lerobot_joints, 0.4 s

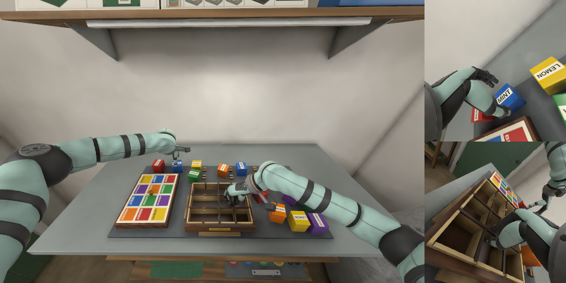R joints 57 45 -50 102 100 -68 -7, 477 -50 44, 4 8 -100, 16 98 9, 3, tips 12 29 104, 20 43 106, 5 47 105. L joints 92 50 -91 76 80 -67 92, 666 212 82, 0 0 -100, -97 -25 0, 57, tips 12 -4 105, 20 -75 105, 5 -74 105. Torso joints 236. Base. Camera 158 5 540, 83 5 -56, 6 -100 -1
{"right_j1.pos": 56.8, "right_j2.pos": 44.8, "right_j3.pos": -50.0, "right_j4.pos": 101.6, "right_j5.pos": 100.1, "right_j6.pos": -67.9, "right_j7.pos": -7.4, "right_grip.pos": 3, "right_thumb_x.pos": 11.7, "right_thumb_y.pos": 29.3, "right_thumb_z.pos": 104.4, "right_index_x.pos": 19.5, "right_index_y.pos": 42.8, "right_index_z.pos": 105.7, "right_middle_x.pos": 5.0, "right_middle_y.pos": 46.5, "right_middle_z.pos": 105.4, "left_j1.pos": 92.0, "left_j2.pos": 50.5, "left_j3.pos": -91.4, "left_j4.pos": 76.2, "left_j5.pos": 80.0, "left_j6.pos": -66.6, "left_j7.pos": 92.1, "left_grip.pos": 71, "left_thumb_x.pos": 12.3, "left_thumb_y.pos": -4.3, "left_thumb_z.pos": 104.7, "left_index_x.pos": 20.2, "left_index_y.pos": -74.5, "left_index_z.pos": 105.5, "left_middle_x.pos": 5.1, "left_middle_y.pos": -74.2, "left_middle_z.pos": 105.1, "t1.pos": 236.0, "forward.pos": 0.0, "left.pos": 0.0, "turn_left.pos": 0.0}

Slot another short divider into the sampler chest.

{"right_j1.pos": 58.3, "right_j2.pos": 45.8, "right_j3.pos": -49.7, "right_j4.pos": 102.8, "right_j5.pos": 101.4, "right_j6.pos": -68.9, "right_j7.pos": -5.6, "right_grip.pos": 10, "right_thumb_x.pos": 11.7, "right_thumb_y.pos": 27.3, "right_thumb_z.pos": 104.4, "right_index_x.pos": 19.5, "right_index_y.pos": 46.9, "right_index_z.pos": 106.8, "right_middle_x.pos": 5.0, "right_middle_y.pos": 49.5, "right_middle_z.pos": 105.4, "left_j1.pos": 92.0, "left_j2.pos": 50.5, "left_j3.pos": -91.4, "left_j4.pos": 76.2, "left_j5.pos": 80.0, "left_j6.pos": -66.6, "left_j7.pos": 92.1, "left_grip.pos": 71, "left_thumb_x.pos": 12.3, "left_thumb_y.pos": -4.4, "left_thumb_z.pos": 104.7, "left_index_x.pos": 20.2, "left_index_y.pos": -75.1, "left_index_z.pos": 105.4, "left_middle_x.pos": 5.0, "left_middle_y.pos": -74.4, "left_middle_z.pos": 105.1, "t1.pos": 236.1, "forward.pos": -0.1, "left.pos": 0.0, "turn_left.pos": 0.0}
